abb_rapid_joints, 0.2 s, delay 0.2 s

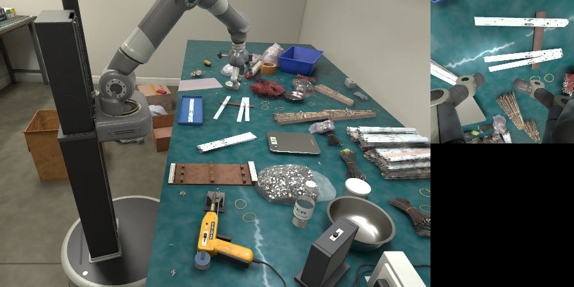R joints 9 34 39 94 -45 66 -31, 628 195 179, 10 2 -99, 62 78 7, 49, tips 0 -44 171, 30 124 157, 0 29 160, -30 124 157. Torso joints 672. Base. Camera 40 -1093 727, 30 79 -54, 95 -32 5
MoveAbsJ [9.4,33.8,39.4,93.7,-44.8,65.8,-31.2], vmax, fine, tool0;
g_MoveTo 49.3;
Set_thumb [0.0,-43.8,170.5];
Set_index [30.3,124.3,156.7];
Set_middle [0.0,28.8,160.5];
Set_ring [-30.3,124.3,156.6];
Set_torso [672.4];
Set_base [0.0,0.0,0.0];

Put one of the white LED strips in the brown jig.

MoveAbsJ [2.3,36.4,31.5,90.5,-41.7,63.3,-0.7], vmax, fine, tool0;
g_MoveTo 33.7;
Set_thumb [0.0,-30.6,158.6];
Set_index [30.3,124.3,156.6];
Set_middle [0.0,26.7,159.7];
Set_base [0.2,0.0,0.0];
